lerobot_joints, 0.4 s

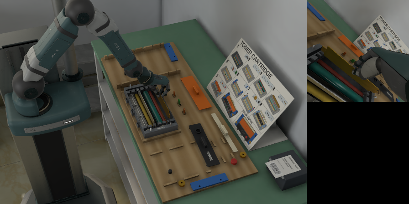R joints -92 35 121 -16 0, 28 527 110, -1 5 -100, -3 100 5, 0, tips 15 41 124, 24 51 125, 6 51 125. Torso joints 721. Base. Camera 1266 60 1386, -67 23 -71, 33 94 0
{"j1.pos": -91.8, "j2.pos": 35.0, "j3.pos": 120.9, "j4.pos": -15.7, "j5.pos": 0.5, "grip.pos": 0, "thumb_x.pos": 15.2, "thumb_y.pos": 40.8, "thumb_z.pos": 123.5, "index_x.pos": 23.9, "index_y.pos": 51.2, "index_z.pos": 124.9, "middle_x.pos": 5.7, "middle_y.pos": 51.0, "middle_z.pos": 124.5, "t1.pos": 720.8, "forward.pos": 0.0, "left.pos": 0.0, "turn_left.pos": 0.0}

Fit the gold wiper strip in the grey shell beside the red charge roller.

{"j1.pos": -91.9, "j2.pos": 36.0, "j3.pos": 120.7, "j4.pos": -16.7, "j5.pos": 1.2, "grip.pos": 0, "thumb_x.pos": 20.6, "thumb_y.pos": 77.2, "thumb_z.pos": 102.1, "index_x.pos": 17.9, "index_y.pos": 31.4, "index_z.pos": 114.6, "middle_x.pos": 3.8, "middle_y.pos": 31.2, "middle_z.pos": 110.8, "t1.pos": 720.8, "forward.pos": 0.0, "left.pos": 0.0, "turn_left.pos": 0.0}
